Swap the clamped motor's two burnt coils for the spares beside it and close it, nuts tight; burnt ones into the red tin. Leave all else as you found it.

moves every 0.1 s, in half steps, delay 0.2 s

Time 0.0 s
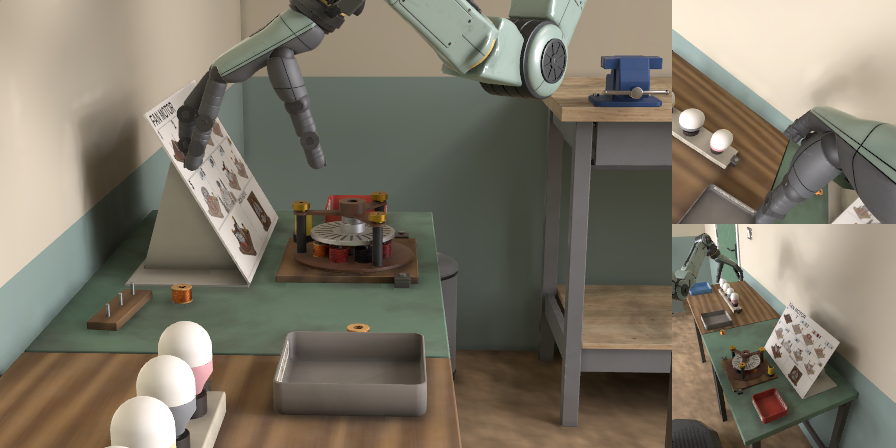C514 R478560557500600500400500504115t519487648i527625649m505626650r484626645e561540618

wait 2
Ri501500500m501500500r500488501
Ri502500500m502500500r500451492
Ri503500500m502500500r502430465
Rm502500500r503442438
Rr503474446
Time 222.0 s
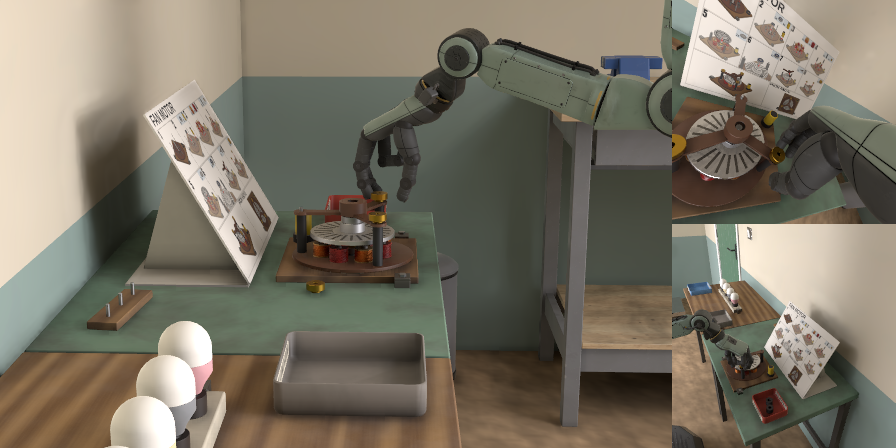C514 R523603708500600500416500554036t520530649i531586651m508584650r486548579e629561662

R466498428m500501501
R509496439t508507500i500501500m500501501
R546500488t503504499
R560500548
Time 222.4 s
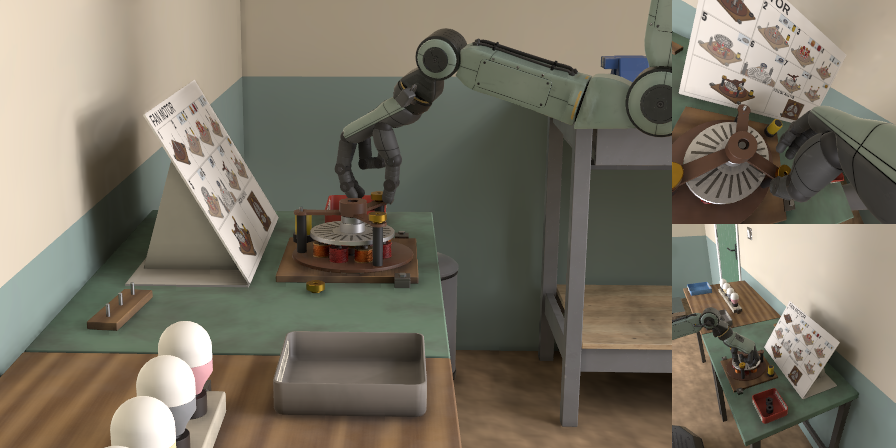C514 R514603703500600500416500554037t517526649i530582650m508583649r486548579e622561664

R537502574t499500500
R492504559t499499500m500494498
R456500514i500495499m500498499
R439498454i500499500
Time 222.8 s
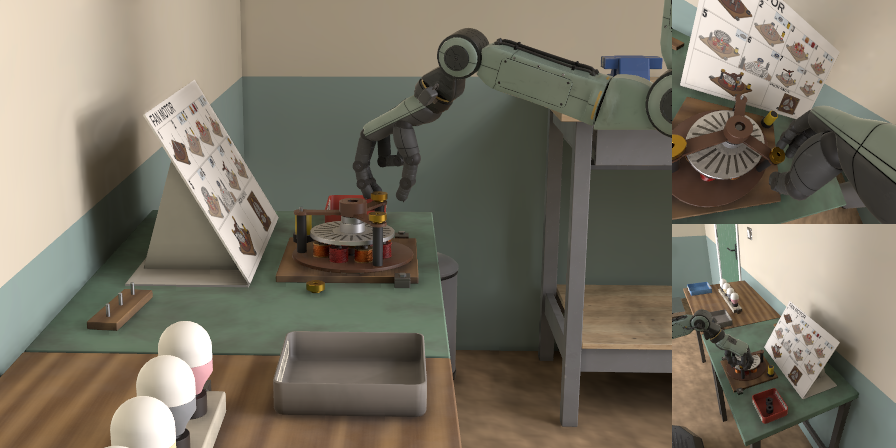C514 R523603708500600500416500554036t520530649i531587651m508584651r486548579e628561662

R466500428
R511498440t508507500
R546500488t503504500
R560500548
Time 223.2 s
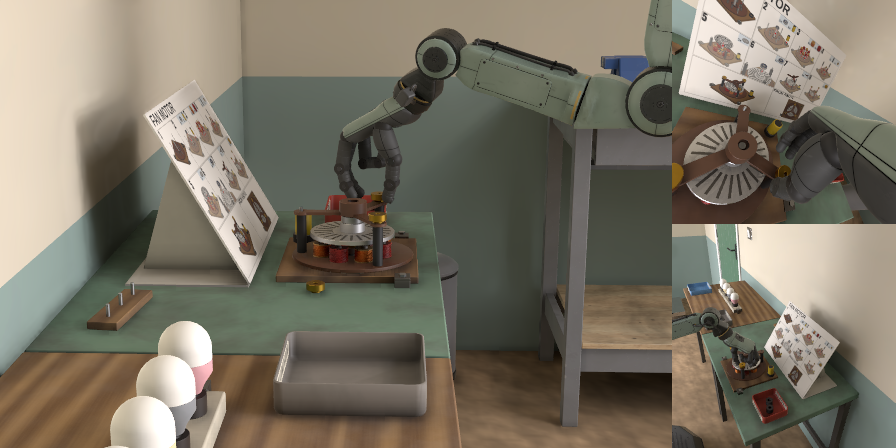C514 R514603702500600500416500554037t517526649i531583650m508582650r486548579e622561664

R537502574
R493504561t499500500
R456500516i499495499
R441498456i500499499
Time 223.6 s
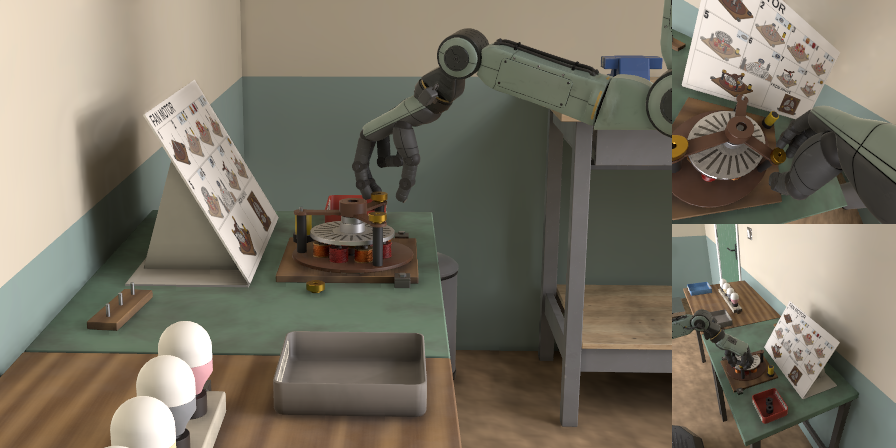C514 R522603707500600500416500554036t520530649i532587651m508583650r486548579e629561662

R466500428
R509498437t510506500
R546500486
R560500548t501501500
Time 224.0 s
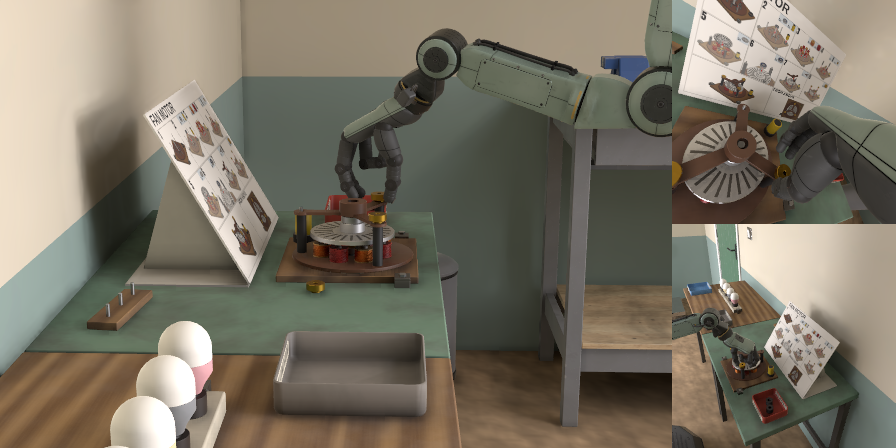C514 R514604703500600500416500554037t516526649i531582649m508582650r486548579e622561664

R537502576m499497499
R493502563m499493498
R456500516i499495500m500499500
R441500454i500499500
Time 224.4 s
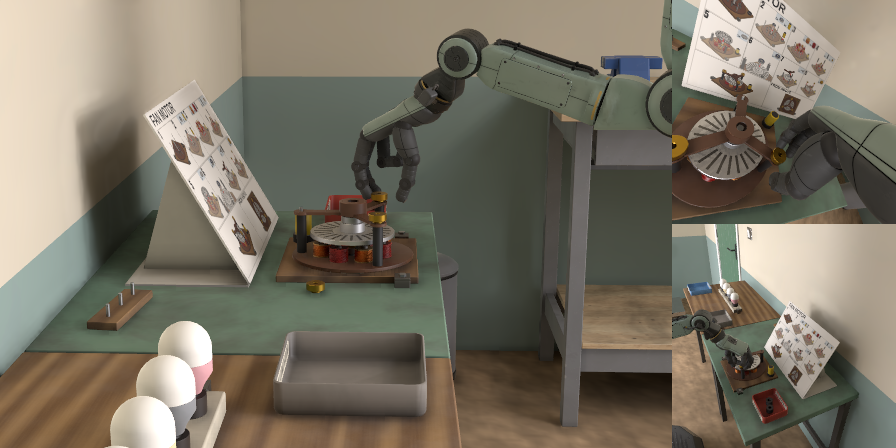C514 R522604708500600500416500554036t520530649i532586650m508584650r486548579e628561662

R453500435
R473496461t510506500
R492500492t505506499
Rt501501500
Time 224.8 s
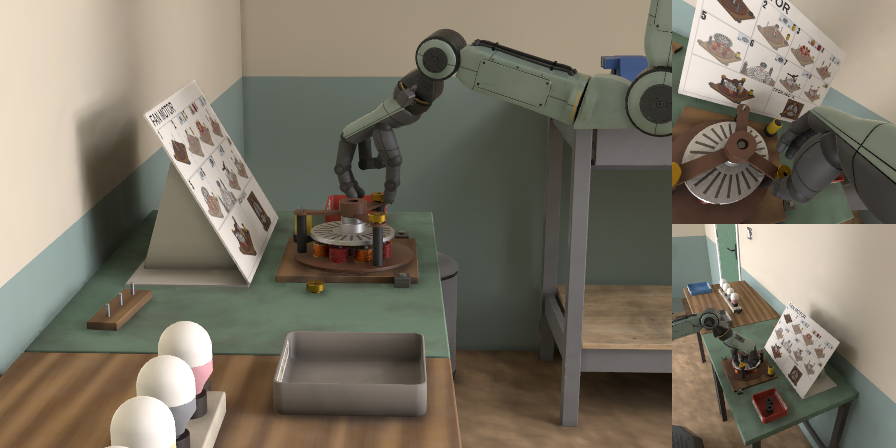C514 R513604703500600500416500554038t516525649i531582650m508583650r486548579e621561664

R500500502
Rt499499500
hold
R500498498
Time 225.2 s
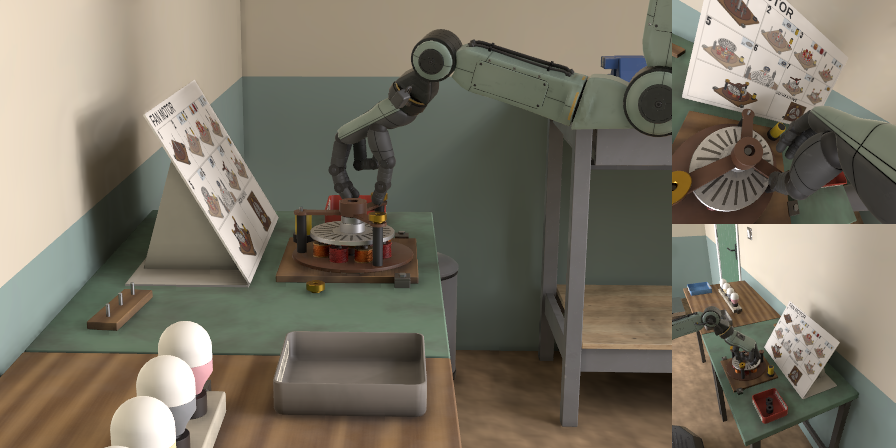C514 R512604702500600500416500554033t520530649i531582650m508583650r486548579e621561664

hold
hold
hold
hold
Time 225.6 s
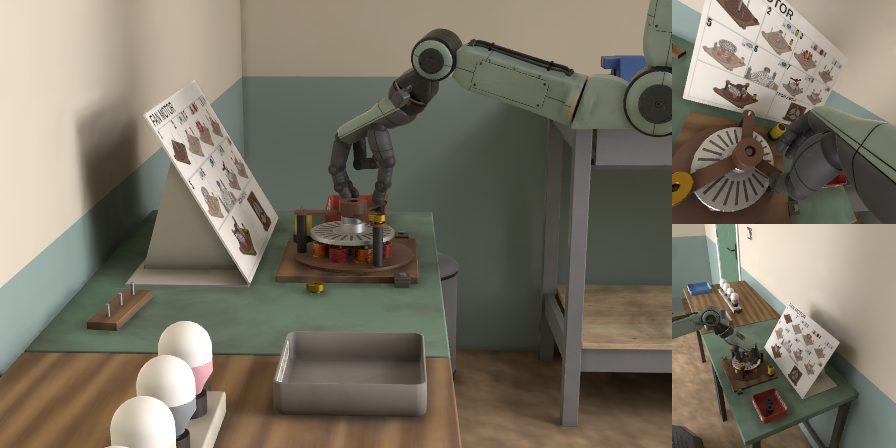C514 R512603702500600500416500554034t520529649i531582650m508583650r486548579e621561664

R525500484
R544500476
R534500507
R513500540500496500500
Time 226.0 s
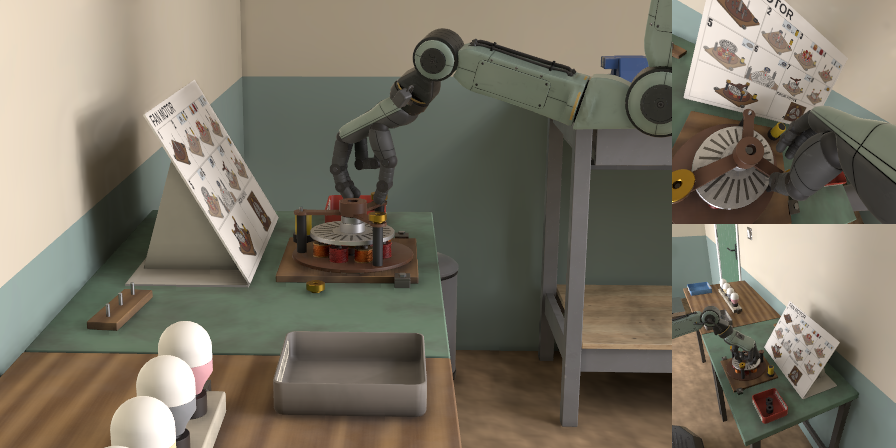C514 R514603701500600500416500554034t520529649i531582650m508583650r486548579e623561663

R502502538500476498500
R500500516500454500500
R501498504500446500500
R502498500500454500500
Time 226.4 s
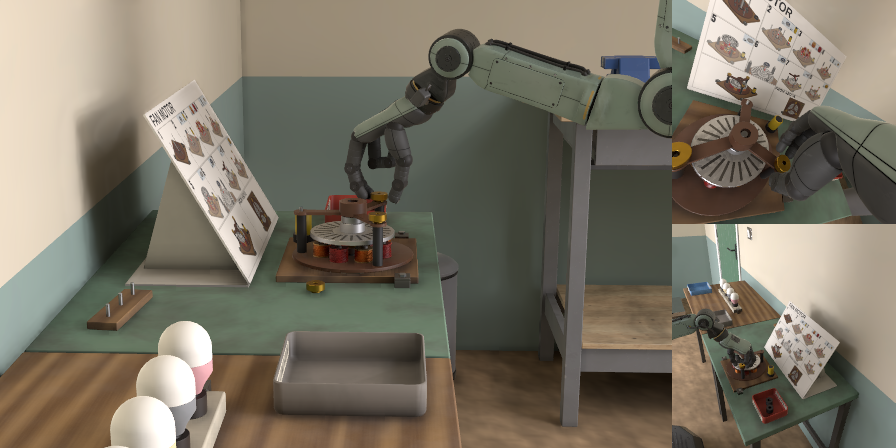C514 R518604705500600500412500547034t520529649i531582650m508583650r486548579e626561663

R500498498500476500500
hold
R498500502500500500500
R500500502
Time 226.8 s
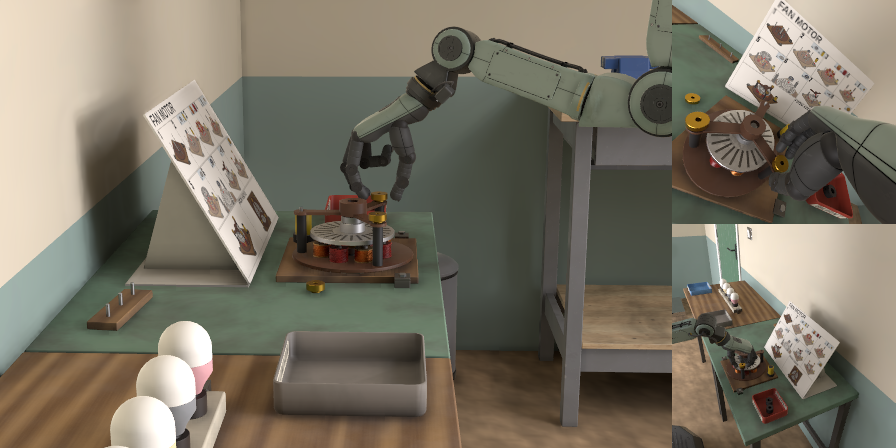C514 R519603705500600500401500517034t520529649i531582650m508583650r486548579e624561664

hold
hold
hold
R500502500
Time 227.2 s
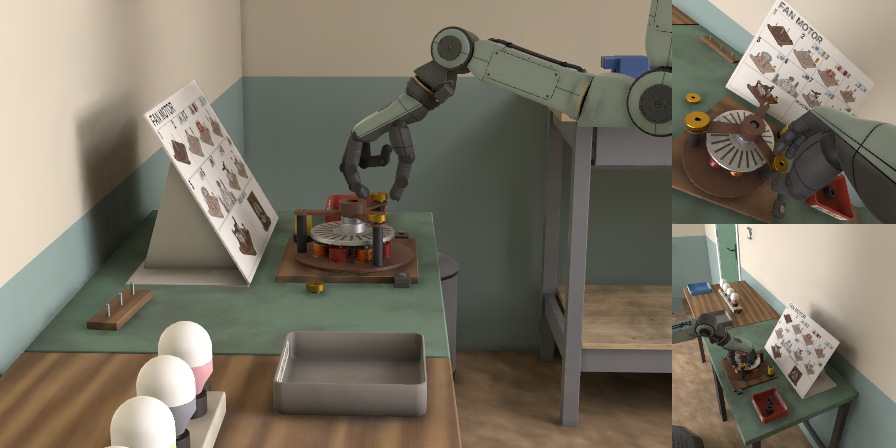C514 R518603705500600500401500517034t520529649i531582650m508583650r486548579e623561664

hold
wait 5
Rt500503500i500498500m500496500
Rt500505500i500496500m500495500
Rm500495500
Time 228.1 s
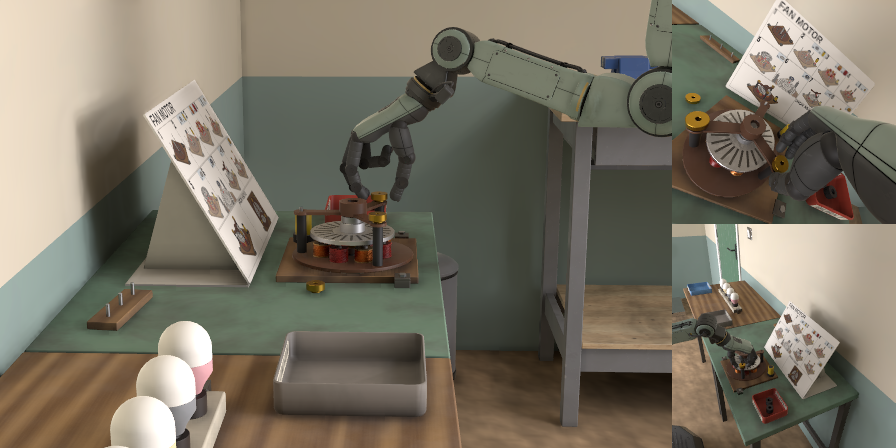C514 R518603705500600500401500517034t520529649i531582650m508583650r486548579e624561664

Rt500504500i500496500m500495500
Rt500504500i500496500m500495500
Rt500499500i500496500m500495500
Ri500496501m500499500
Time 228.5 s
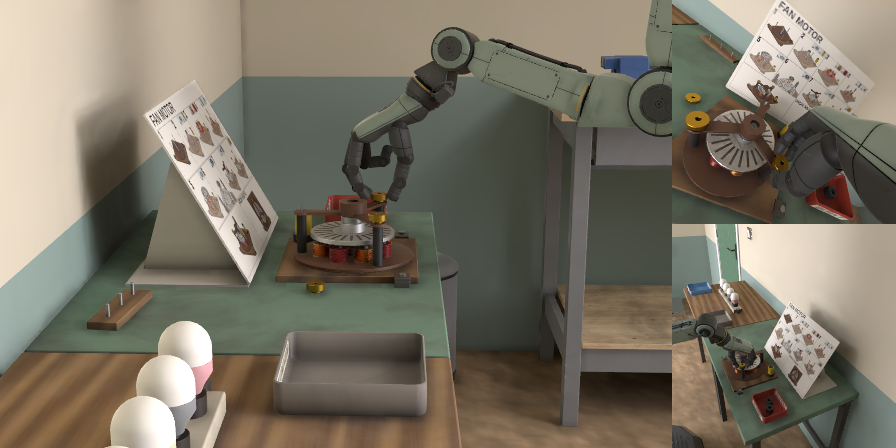C514 R518603705500600500401500517024t520534649i531578650m508577650r486548579e624561664

Ri500496500
Rt500501500i500499500m500498499
Rt501515497i499494498m500492497r500501499
R502500500t502529491i498487495m499486494r500500497
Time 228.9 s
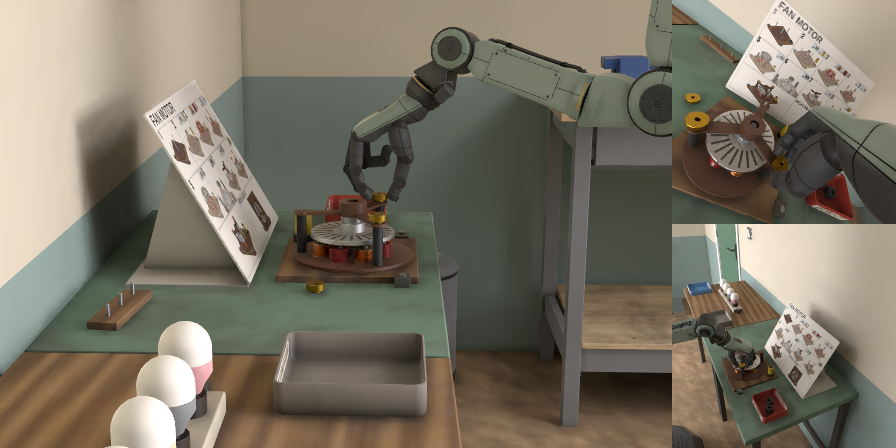C514 R518603705500600500401500517022t520532649i531574650m508574650r486548579e624561664

Rt503532488i497485494m499484493r500500496
Rt502525491i498488495m499487494
Rr500500497
R500500500500512500500r500500497
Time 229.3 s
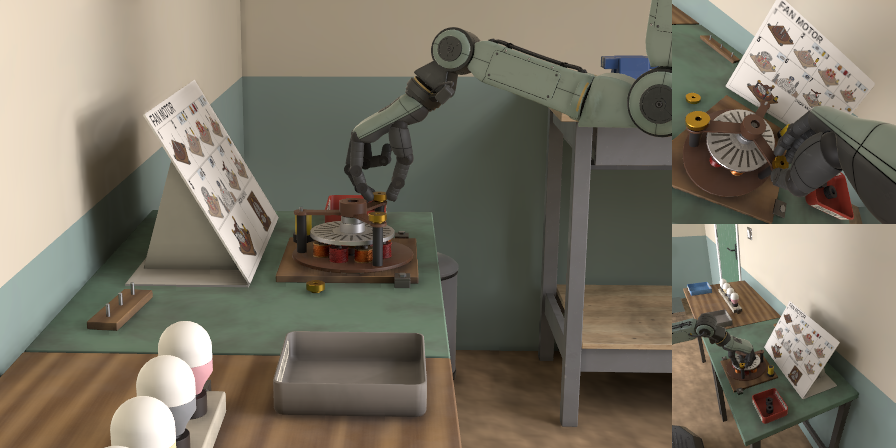C514 R519604705500600500401500517017t520536648i531573650m508573650r486548576e624561664

R500500500500534500500r500501497
R500498500500550500500i497488496r500501497
R500498500500556500500t504524492m499486494r500501497
R500500502500556500500t506526491m499484493r500501497
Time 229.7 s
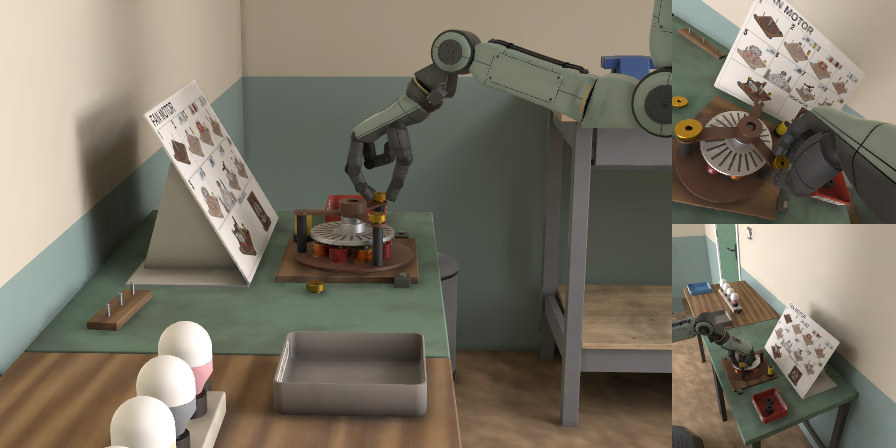C514 R518604705500600500406500534017t518536648i531572649m508574650r486549572e625561663

R503500503500556500500t508529490i498488496m499481492r500501497
R505498503500558500500t508533487i498487495m499480490r500501498
R504500501500560498500t509535486m499479490r500502499
R502500502500564498500i497487495
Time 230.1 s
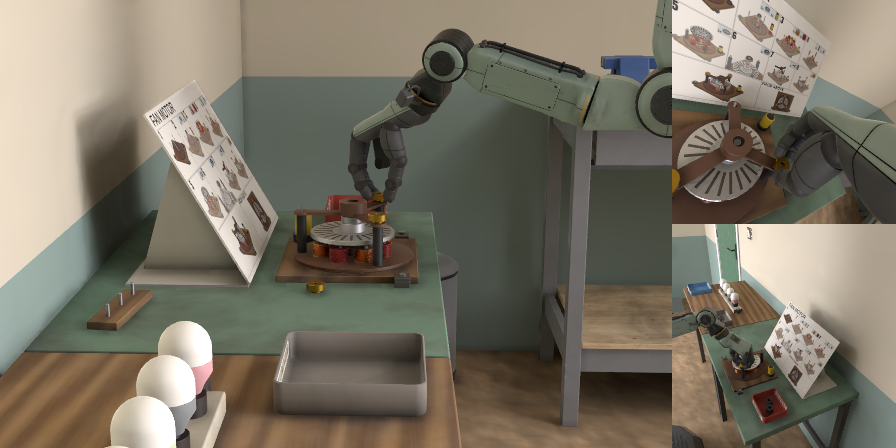C514 R518604705499600500428500570016t516537648i531570649m508575650r486550568e625561663

R502498502500568498500t511533487m499479490
R502498502500556498500
R504498501500528498500
Rt515533487
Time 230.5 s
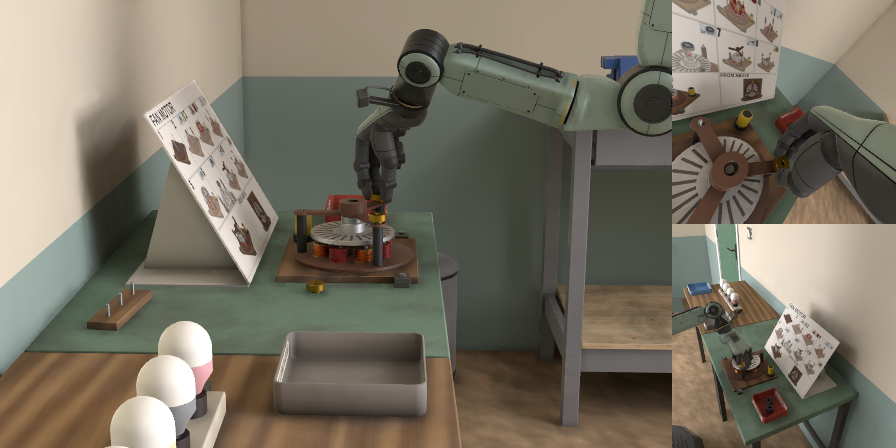C514 R518604705499600500472500596014t513538647i531569649m508574650r486552568e615560664

hold
hold
Rt508517495i498493497m500489495
Rt499500500i500499500m500499500
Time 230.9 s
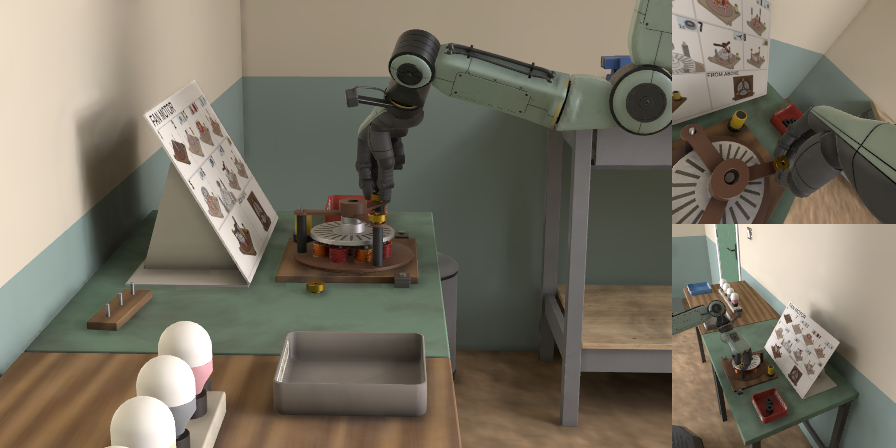C514 R518604705500600500474500597015t514538647i532570649m508574650r486552568e614560664

Rt499500500i500501500m500501500
Rt500499500
R504500501i499501499m500500499
Rt500499499m500501499
Rt501496500i499504500m500504500r500500501
Rt504491500i500510500m500508500r500498505
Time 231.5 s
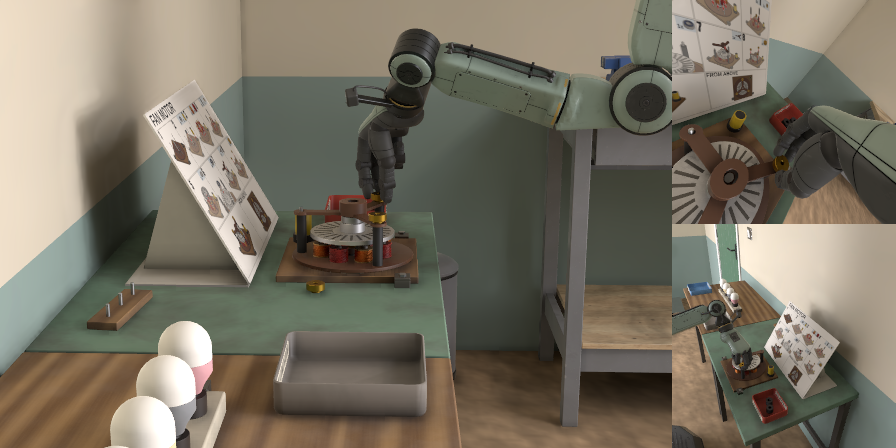C514 R518603705500600500475500597019t513536648i532572649m508576650r486552568e614560664

Rt505493501i499512500r500499506
Rt504496501i499508501r500499506
Rt503499501i499502501m500501500r500499506
Rr500498505
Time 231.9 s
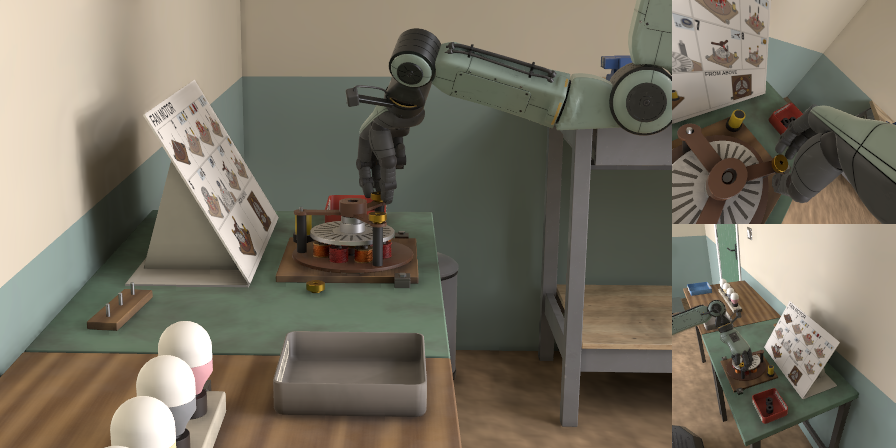C514 R519603705500600500475500597035t516529648i532582649m508583650r486551572e614560664

Rr500498504
hold
hold
hold
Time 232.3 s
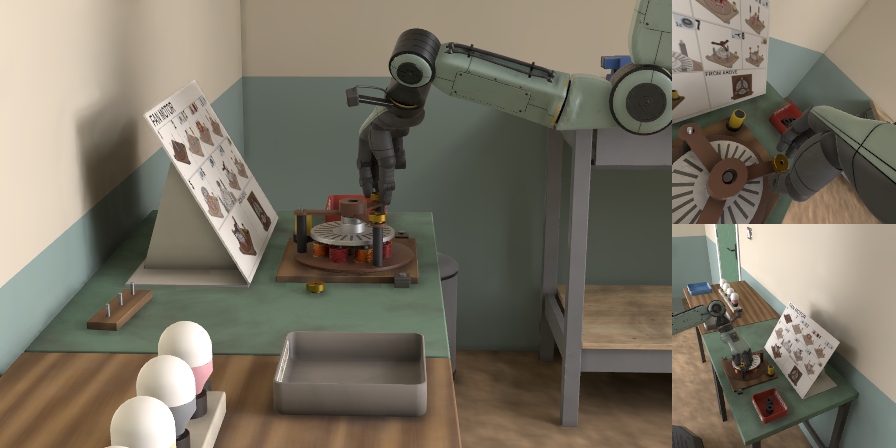C514 R519603705500600500475500597037t519528649i531584650m508584650r486548579e614560664

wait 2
R500494500
R500482500
R500472500
R498466498
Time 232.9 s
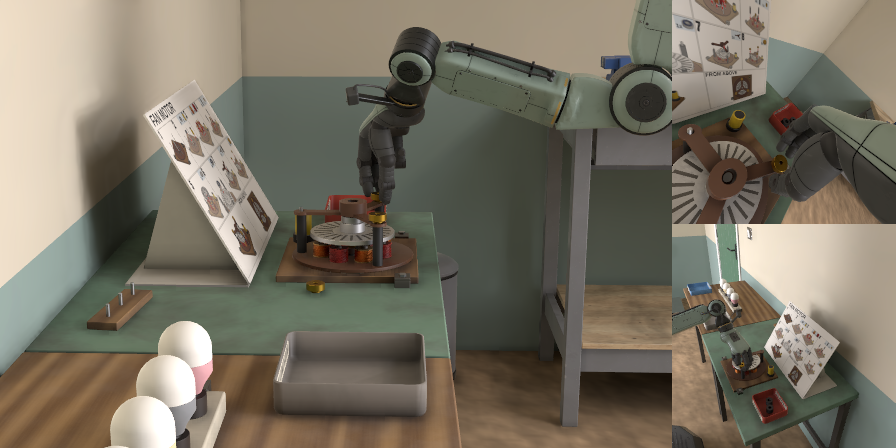C514 R519602705500600500475500597037t519528649i531584650m508584650r486548580e614560664

R493470485500494500500
R484480465500484500500
R473492440500472500500
R459498417500462500500
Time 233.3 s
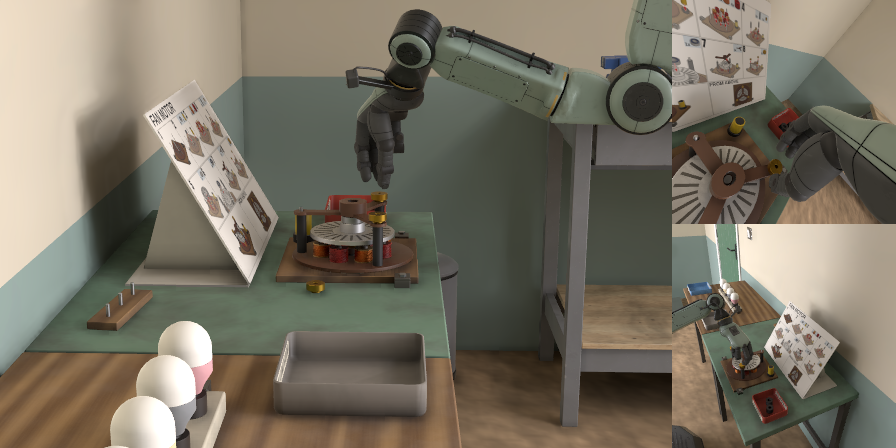C514 R517596703500600500472500596037t519528649i531584650m508584650r486548580e613560664

R451500400500456500500
R447500391500450500500
R445500387498448500500
R444500385498448500500
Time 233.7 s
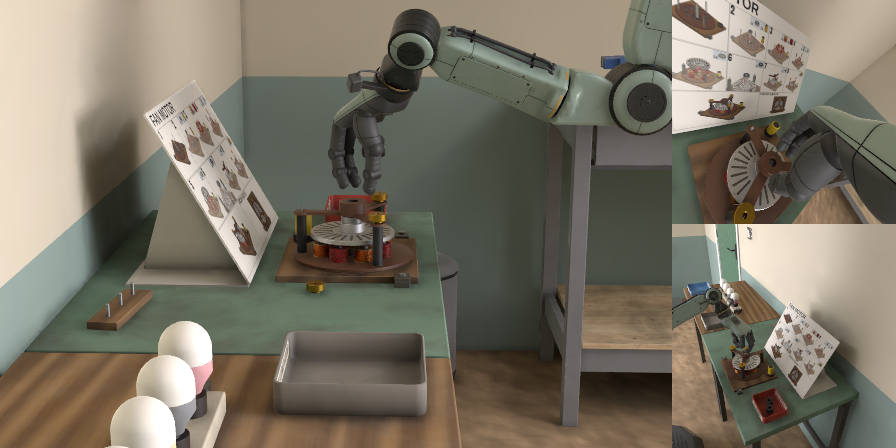C514 R508595684500600501444500583037t519528649i531584650m508584650r486548580e612560662

R449500397498452500500
R458502413498460500500
R469508435498470502500
R480520457497480503500
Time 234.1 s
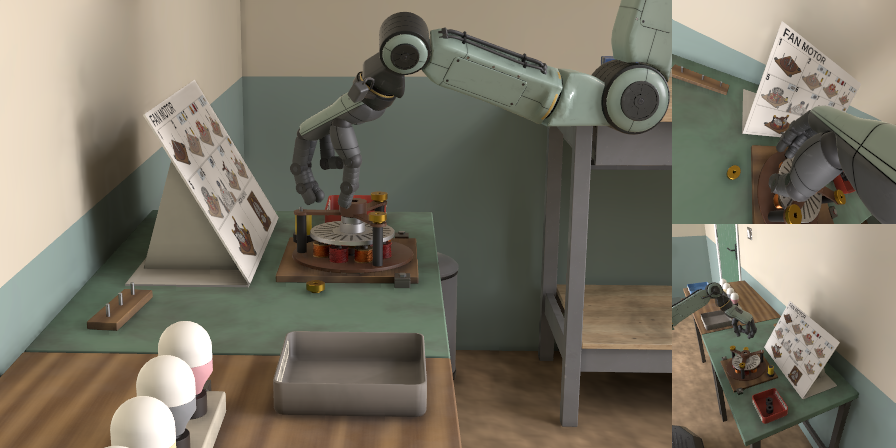C514 R497595660501600501418500557037t519528649i531584650m508584650r486548580e607559659

R489540478496490501500
R494564493498496500500
R500570500
R500558502
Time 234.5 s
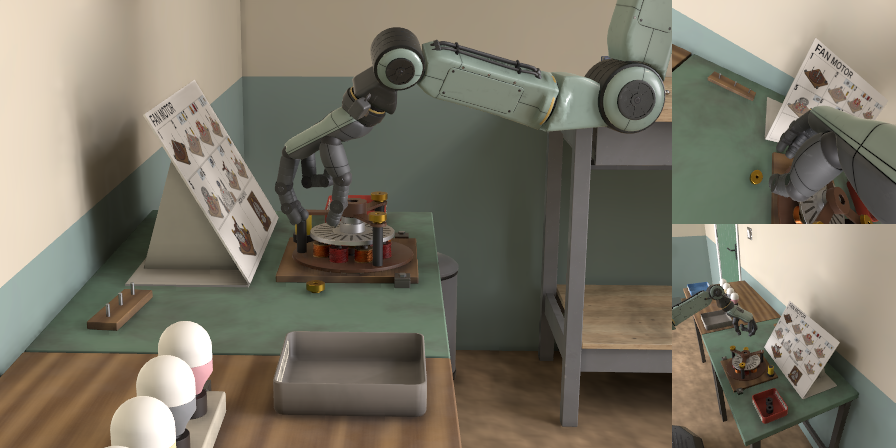C514 R493602651500600500411500546037t519528649i531584650m508584650r486548580e605558657

R500538502
hold
R502502500
hold
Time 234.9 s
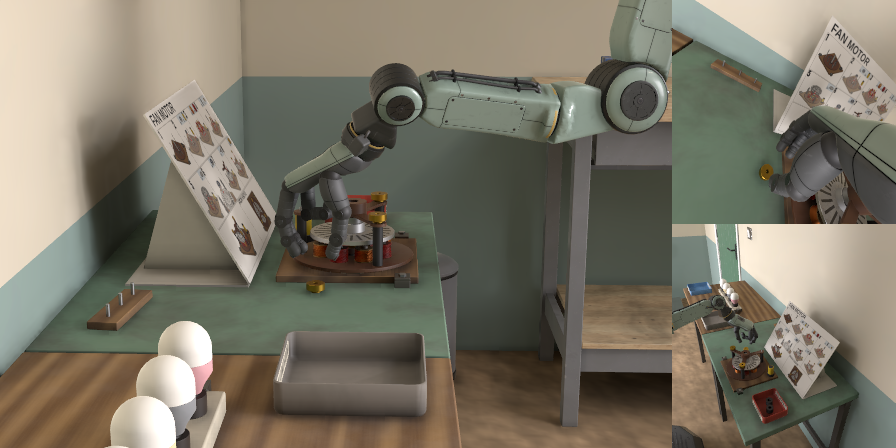C514 R493613652500600500411500546037t519528649i531584650m508584650r486548580e606558658

hold
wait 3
R500518500
R502536500
R502544498
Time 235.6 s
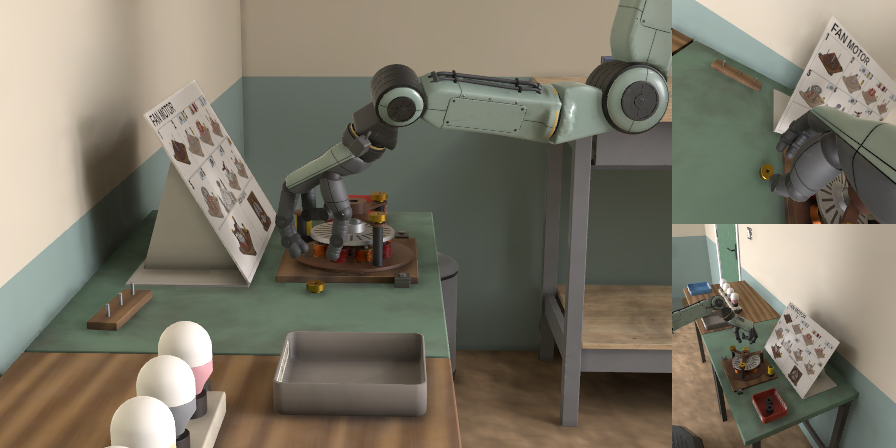C514 R493613652500600500411500546037t519528649i531584650m508584650r486548580e606558658

R500544498
R500536500
R500526502
hold
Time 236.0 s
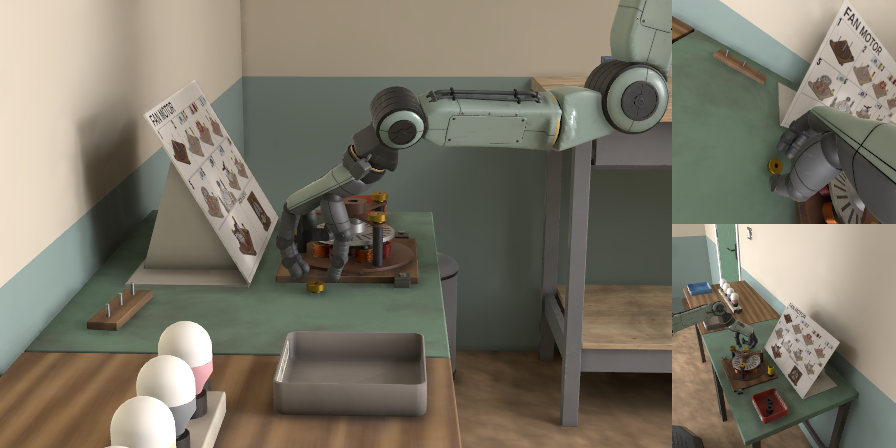C514 R493622651500600500411500546037t519528649i531584650m508584650r486548580e606558658

R500502500
hold
hold
Rt500504500i500497500m500497500
Rt500505500i500495500m500495500
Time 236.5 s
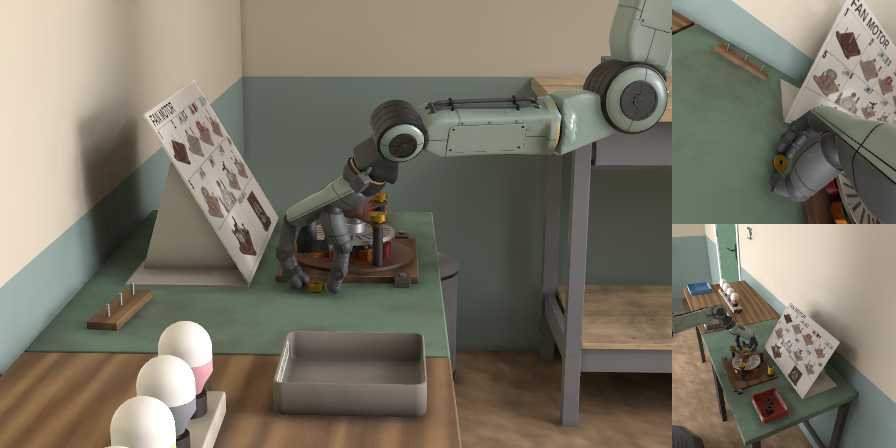C514 R493625651500600500411500546037t519528649i531584650m508584650r486548580e606558658

Rt500505500i500495500m500495500
Rt500504500i500495500m500495500
Rt500504500i500495500m500495500
Rt500504500i500495500m500495500
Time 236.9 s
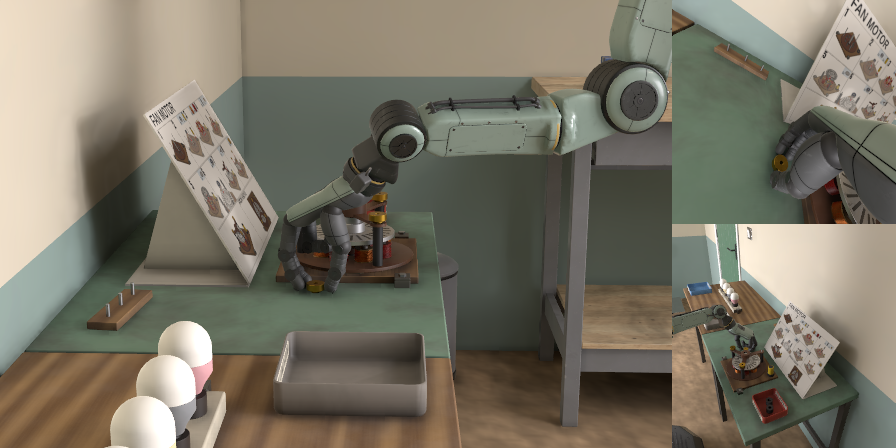C514 R493625651500600500411500546027t519533649i531579650m508579650r486548580e606558658

Rt500504500i500495500m500495500
Rt500499500i500500499m500495500
Rt501505499i500497499m500499499
Rt501513496i499494498m500496497r500501497
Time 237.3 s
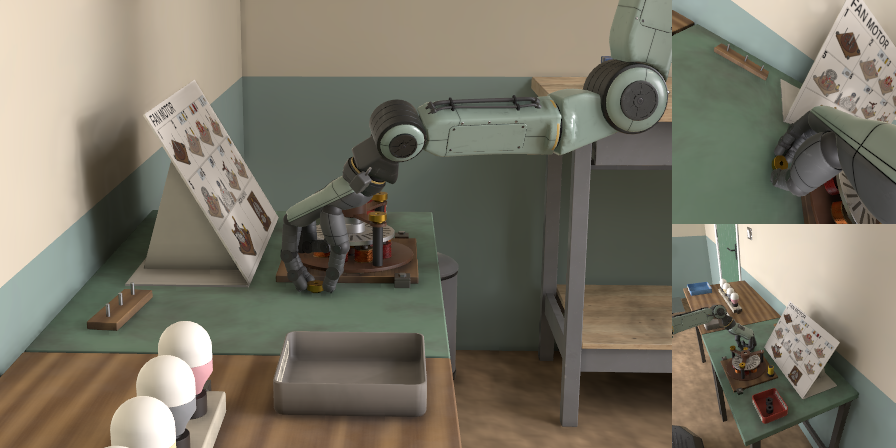C514 R493625651500600500411500546020t519535649i531575650m508574650r486548580e606558658

Rt501516495i499493498m500496497r500500496
Rt501514496m500495498
Ri499493498m500494498r500500497
Rr500500497
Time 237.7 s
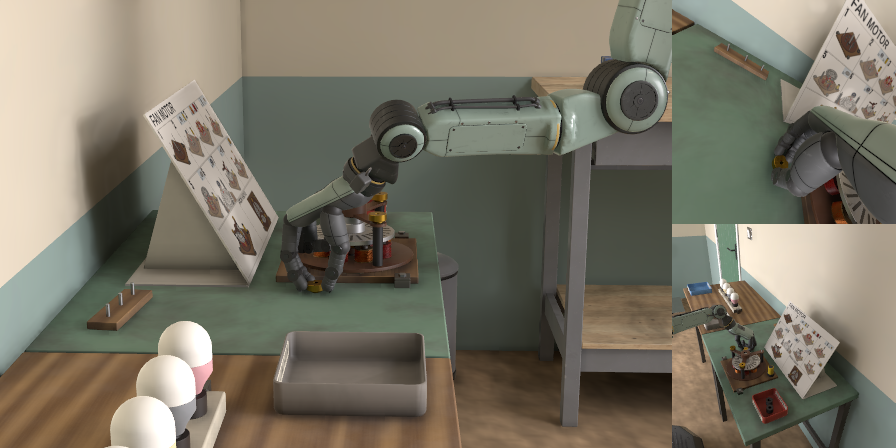C514 R493625651500600500411500546018t519537648i531575650m508574649r486548576e606558658

R500494500t501513497i498492498r500500497
R500482500r500501497
R500462500t501514496m499493497r500501497
R500440500t502515496r500501497
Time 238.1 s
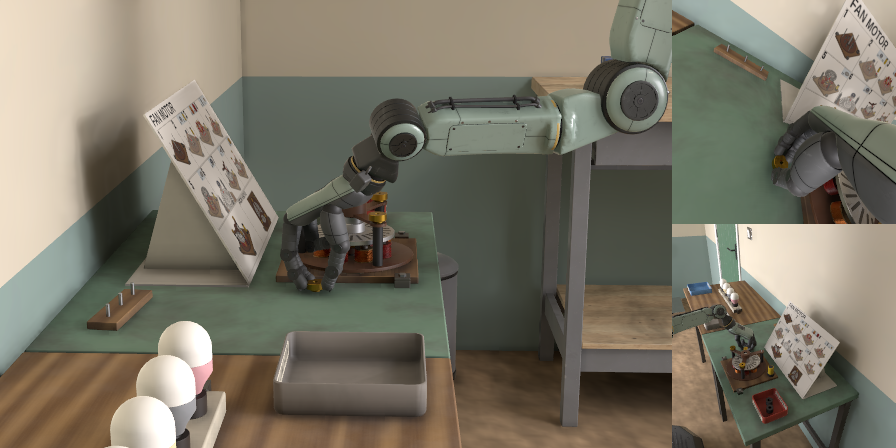C514 R493624651500600500411500546018t519537648i531574650m508574650r486548573e606558658

R500418500r500501497
R500402500t502516495i499491497m500493497
R498408502500502500500t501518495i499490497m500492497r500501498
R497426507500504498500r500502499
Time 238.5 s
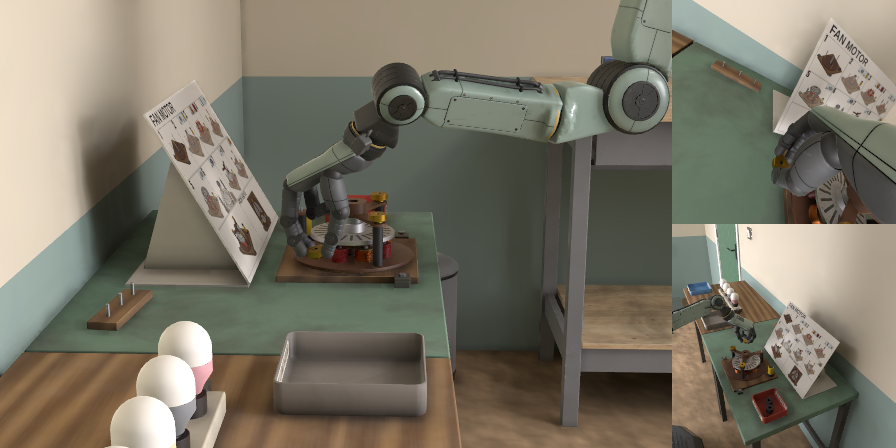C514 R493609651500600500411500546017t520537648i531575650m507573649r486550569e607558658

R497454523500512498500
R491478545500524500500
R487492572500540500500
R483498600502556498500
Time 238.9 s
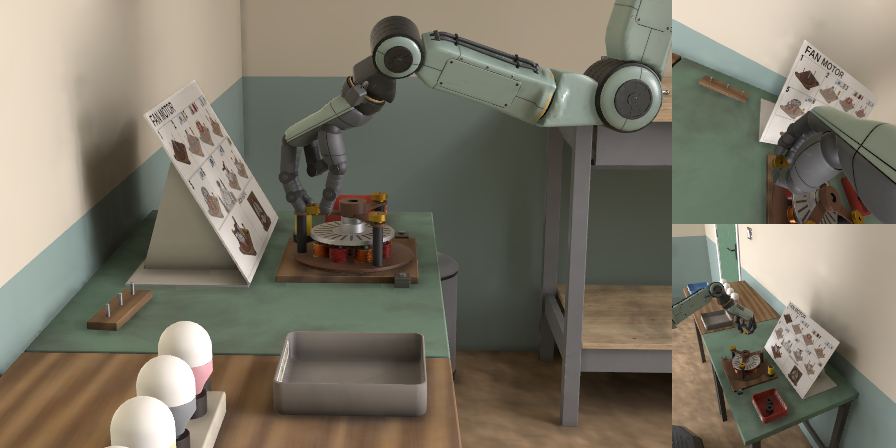C514 R492595657500600499416500555017t520538648i531574650m508574649r486552568e603558658

R481500611502562498500
R480500607502558500500
R485502589502548502500
R489508564502536500500
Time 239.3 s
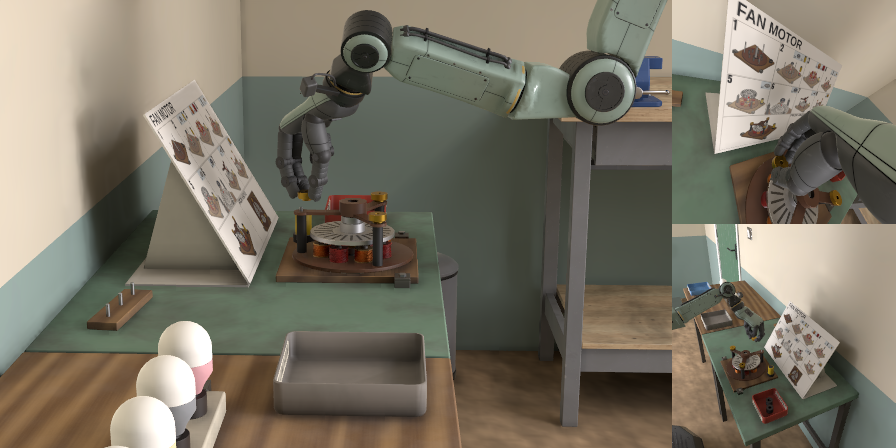C514 R489595677500600499443501582017t519538648i531574650m508574649r486552568e595555659

R496516536502522500500
R499522515
R500522502
R500510498500500500500
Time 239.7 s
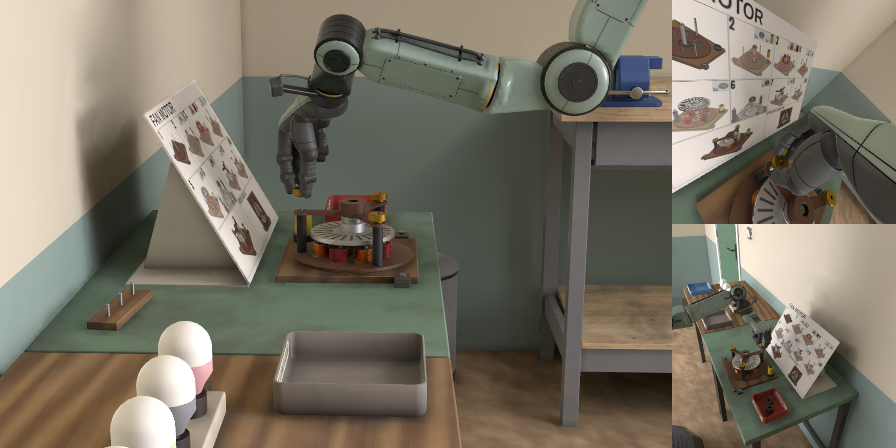C514 R487598689500600500463500593017t519538648i531574650m508574649r486552568e587552662

hold
hold
hold
hold
hold
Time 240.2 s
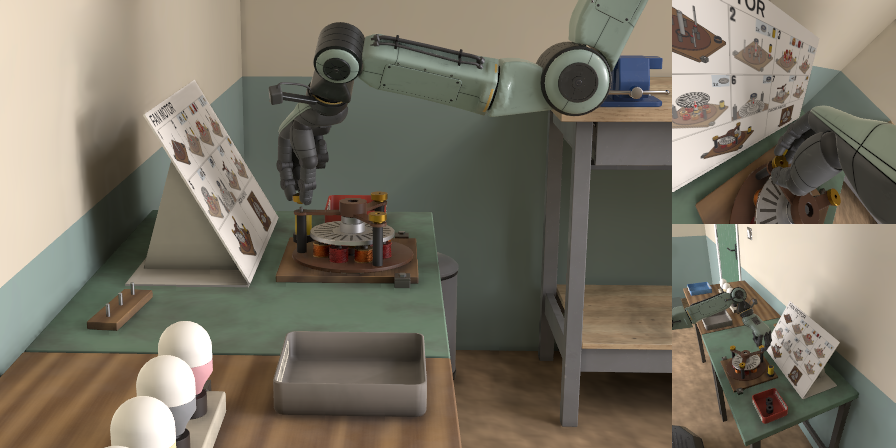C514 R487600689500600500464500593017t519538648i531574650m508574649r486552568e587552662

hold
R500504500
R500506500
R502508500
R502508500
R500506500
R500506500500504500500
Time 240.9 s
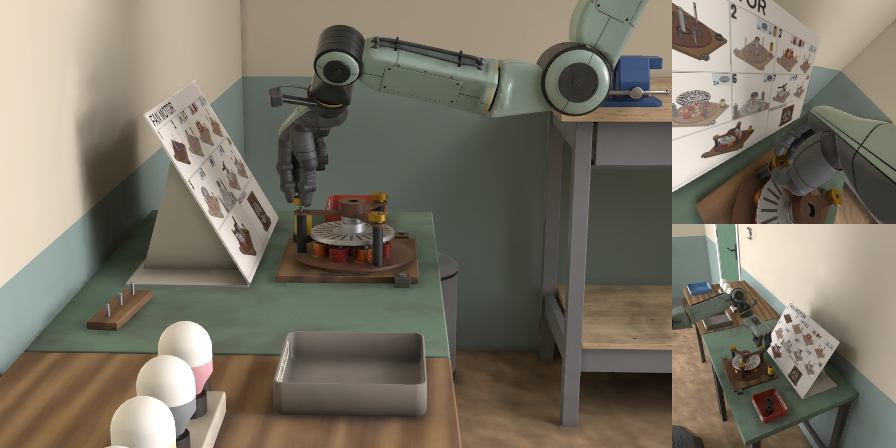C514 R487601689500600500464500593017t519538648i531574650m508574649r486552568e587552662

R500506500500524500500
R500504500500544500500
R498504500500552500500
R500504500500550498500
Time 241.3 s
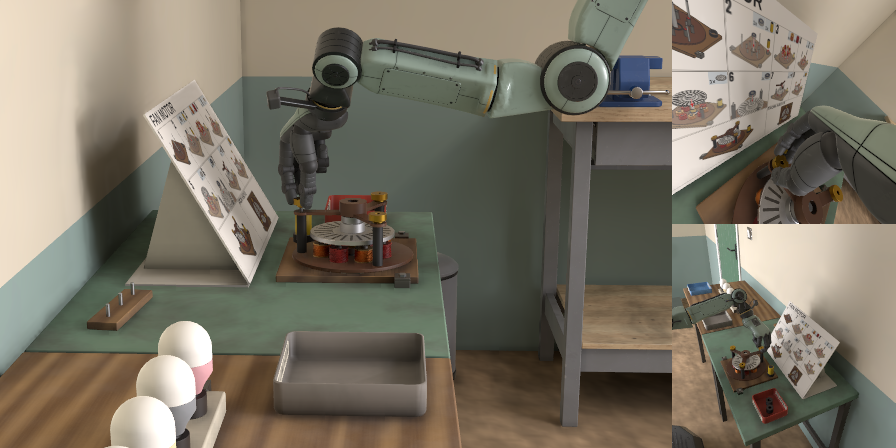C514 R487602689500600500471500596017t519538648i531574650m508574649r486552568e586551661

R502500500502532498500
hold
hold
R502500502
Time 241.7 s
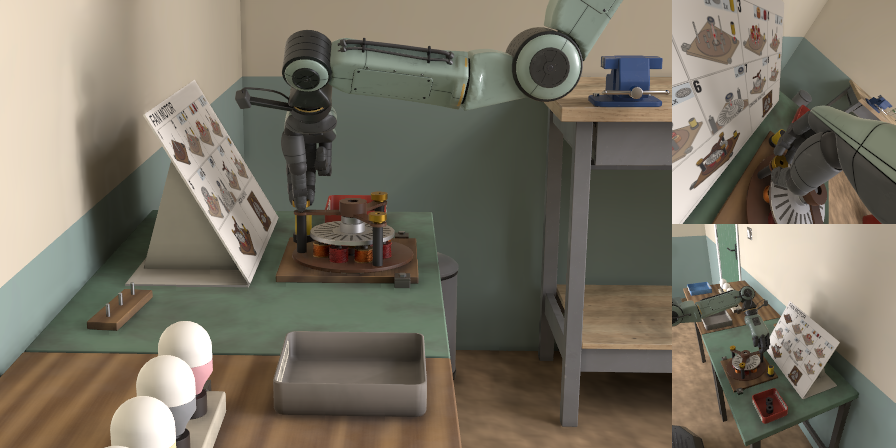C514 R486602689500600500504500600017t519538648i532574650m508573649r486552568e576546660

Rt500513496i498492498m500494498
Rt500505499i499498499m500498499
Rt500499500i500501500m500501500
hold
Ri500501500m500501500
Rt500500499i500501500m500501500
Rt500498500i500503500m500503500
Rt500494500i500507500m500507500r500498503
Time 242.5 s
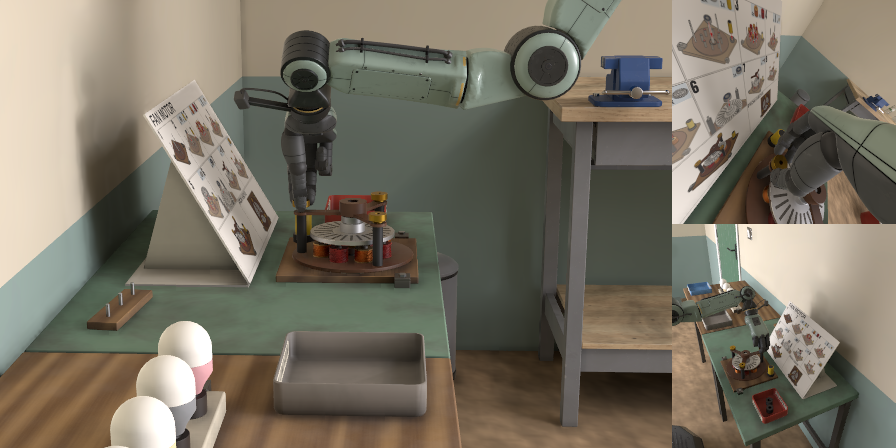C514 R487602689500600500504500600021t520535649i532576650m508574649r486552568e576546660

Rt500493500i499507500m500507500r500497507
Rt500496500i499504500r500497508
Rt500499500i499500500r500499507
Rt500501500r500500505
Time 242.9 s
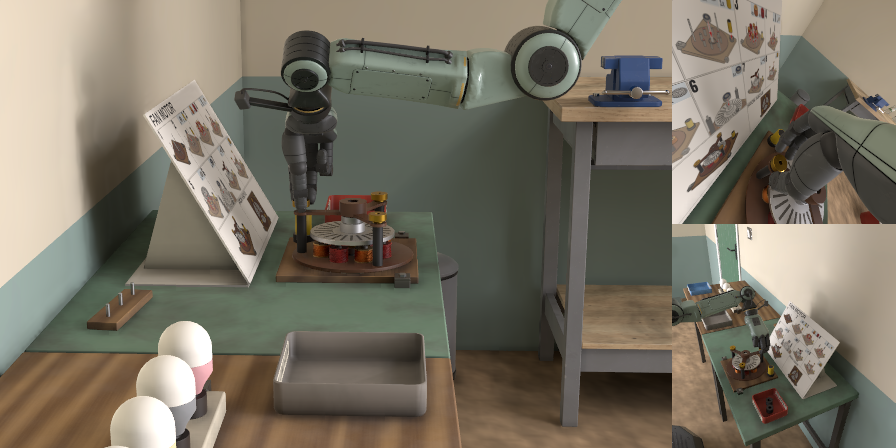C514 R487602689500600500504500600034t520529649i531583650m508581649r486549573e576546660

R503500497r500500503
R521504485
R538506479
R533504509r500500501
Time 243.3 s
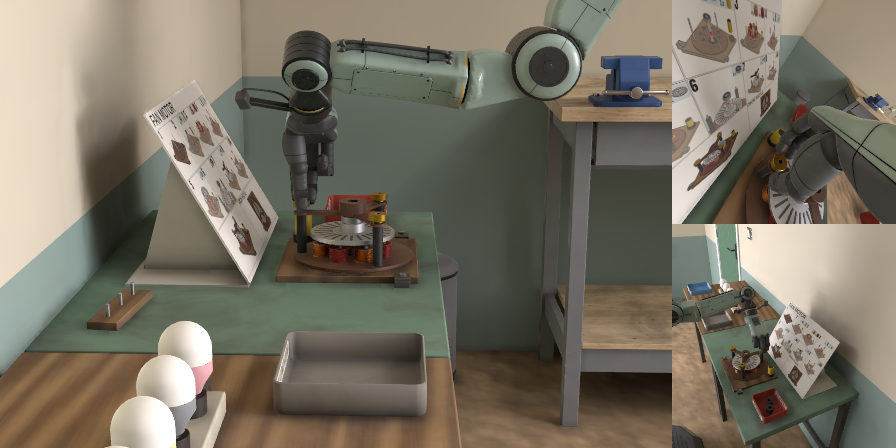C514 R488602688500600500504500600033t520530649i531582650m508582649r486549579e576546660

R509502541498500500500
R461500539
R424500517
R430498487
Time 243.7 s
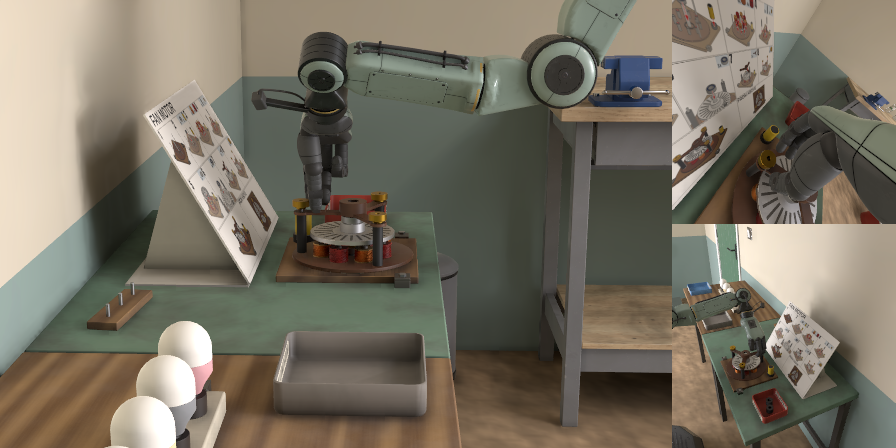C514 R490603692500600499504501600035t518528649i531583650m508582649r486549580e578548662

R462498457t507508500
R514500454
R560496477t500501500
R582500499
